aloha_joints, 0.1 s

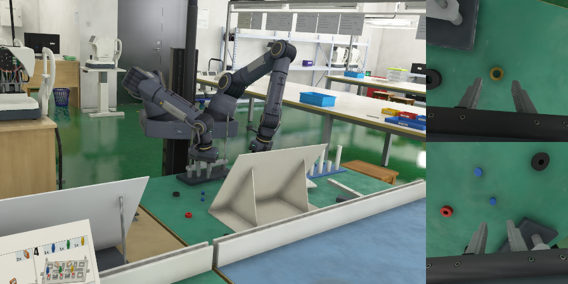R joints 14 76 43 78 -60 66 -97, 501 -45 834, -20 14 -97, -57 -82 0, 32. L joints 16 48 -1 114 -31 31 42, 348 244 818, -23 -12 -97, -47 88 0, 48. Torso joints 584. Base. Camera 1974 -493 1389, -92 30 -26, 29 95 7
[0.275, 0.838, -0.012, 1.982, -0.540, 0.547, 0.738, 0.44, 0.250, 1.329, 0.745, 1.357, -1.041, 1.158, -1.701, 0.29, 0.584, 0.000, 0.000, 0.000]

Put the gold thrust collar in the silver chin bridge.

[0.274, 0.836, -0.012, 1.983, -0.540, 0.546, 0.739, 0.44, 0.252, 1.382, 0.756, 1.247, -1.042, 1.209, -1.806, 0.29, 0.584, 0.000, 0.000, 0.000]
